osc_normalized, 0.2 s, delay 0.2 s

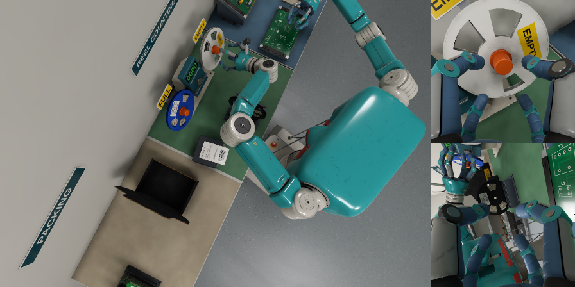R 506 -333 163, 3 95 -32, -83 -15 -53, 46, tips 0 -30 123, 29 0 123, 0 30 123, -30 0 123. L 616 -18 191, 90 9 -43, 23 -93 29, 61, tips 0 37 123, 37 0 123, 0 -37 123, -38 0 123. Base. Camera 292 412 1279, 10 -11 -99, -74 -67 0

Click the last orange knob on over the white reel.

[0.000, 0.000, 0.000, 0.000, 0.000, 0.000, 0.26, 0.000, 0.000, 0.000, 0.000, 0.000, 0.000, 0.000, 0.000, 0.000, 0.000, 0.000, 0.000, -0.098, 0.005, 0.047, 0.000, 0.000, 0.000, 0.03, 0.000, 0.000, 0.000, 0.000, 0.000, 0.000, 0.000, 0.000, 0.000, 0.000, 0.000, 0.000, 0.000, 0.000, 0.000]
